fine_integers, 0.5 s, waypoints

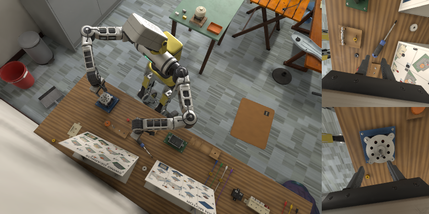R 454 -145 119, 0 0 -100, 94 35 0, 65. L 464 295 163, 0 0 -100, 97 25 0, 33. Base. Camera 600 582 1394, -27 -25 -93, -72 69 3
45412,-14501,11904,-17924,-25750,29,6527,46449,29471,16287,19213,24811,19,3273,0,0,0

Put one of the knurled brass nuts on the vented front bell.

42739,-25729,7367,-14720,-27669,14,3491,46437,29453,16319,19213,24816,27,3273,3,0,0
